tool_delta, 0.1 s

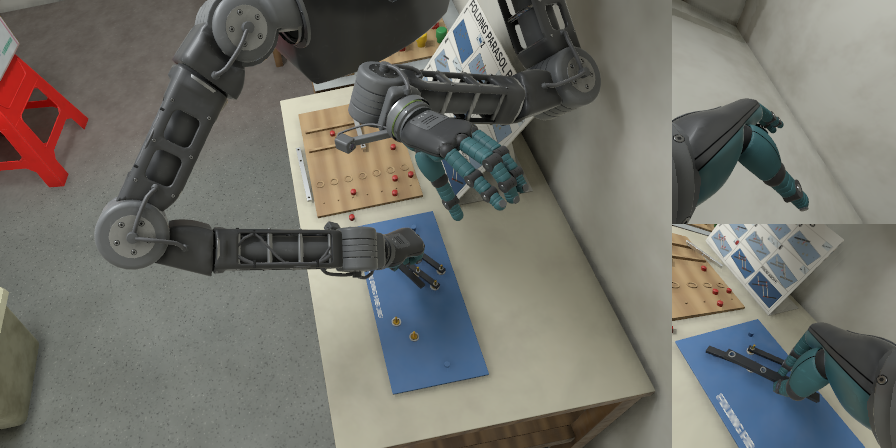R 25 959 561, 0 100 5, 82 -3 58, 1, tips 15 34 125, 16 57 126, 7 44 68, -10 41 61. L 113 543 391, 48 55 -69, -31 84 45, 96, tips 15 12 123, 21 -106 124, 4 -106 125, -13 -107 122. Base. Camera 1048, -9 82 57, 99 11 0

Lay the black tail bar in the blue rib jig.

R449481497499501495499t501507498i501493498m500500501r500500499 L500500500 B500500500
